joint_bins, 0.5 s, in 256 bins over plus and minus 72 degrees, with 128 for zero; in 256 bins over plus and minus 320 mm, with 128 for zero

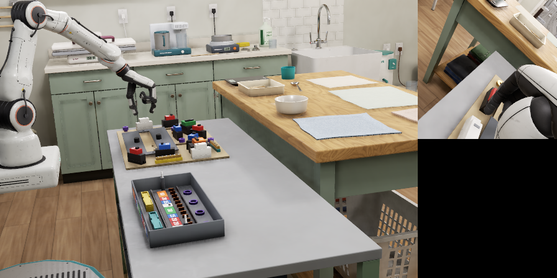R joints -42 14 109 -48 36 52, 552 370 100, 0 -1 -100, 99 17 0, 31, tips 21 30 177, 21 103 178, 9 62 106, -14 57 94, -30 56 84. Torso joints 405. Base. Camera 334 -1938 605, 21 94 -27, 97 -23 -5

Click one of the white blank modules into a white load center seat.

127 132 132 119 121 142 48 128 129 128 128 127 128 128 128 128 128 128 128 128 128 128 128 128 128 128
